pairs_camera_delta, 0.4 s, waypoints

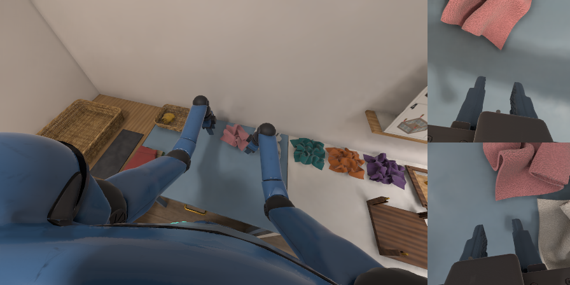R 203 36 883, -13 38 91, 58 -72 38, 36. L -12 -75 931, 23 52 82, -19 85 -48, 36. Base. Camera 1610, 0 -56 -83

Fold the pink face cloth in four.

R: position x=-27 y=-19 z=+14 rotation rx=-1.6 ry=+4.7 rz=+8.3 | L: position x=+60 y=+25 z=+11 rotation rx=-0.6 ry=+10.5 rz=+17.5 | base forward=+0 left=+0 turn_left=+0.0
